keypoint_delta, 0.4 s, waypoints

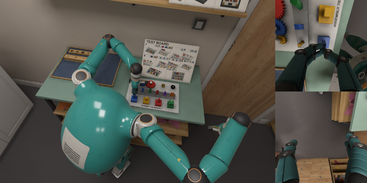R 448 811 300, 0 100 0, 17 0 98, 126, tips 0 -75 146, 12 74 147, -12 74 147. L 28 924 684, 0 100 -1, -13 -1 -99, 0, tips 0 5 145, 12 -3 146, -12 -4 146. Base. Camera 1824, 4 80 60, 100 -5 0

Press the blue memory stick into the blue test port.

R500500500i500500500m500500500 L501517501t500498499i500502499m500501500 B500500500
